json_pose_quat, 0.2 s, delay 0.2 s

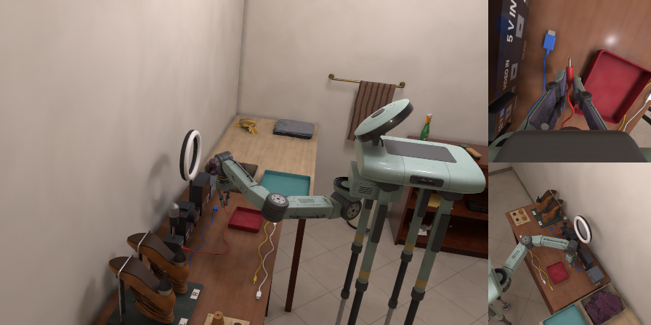R 781 -69 884, -4 -15 -99, -95 -30 9, 10. Base. Camera 467 1672 1921, 12 -90 -42, -98 -17 8
{"arm": {"position": [0.781, -0.069, 0.884], "rotation": [0.072, 0.805, -0.588, 0.025], "gripper": 0.010}, "base": [0.000, 0.000, 0.000]}

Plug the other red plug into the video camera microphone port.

{"arm": {"position": [0.790, 0.046, 0.893], "rotation": [0.139, 0.925, -0.352, 0.012], "gripper": 0.000}}
